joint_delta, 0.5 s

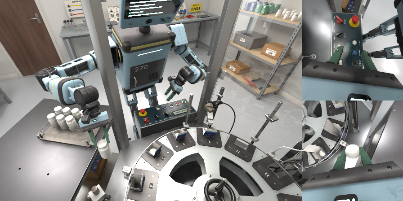R joints 102 77 -77 110 -108 72 40, 523 -439 353, 50 -4 -86, -9 -100 -1, 40. L joints 53 35 -51 134 -105 89 -32, 278 55 232, -19 -52 -83, -94 35 -1, 56. Torso joints 466. Base. Camera 957 -418 904, -68 34 -65, 47 88 -2

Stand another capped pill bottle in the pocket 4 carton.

R493317465361390550695490 L499500500500499499500500 B500500500
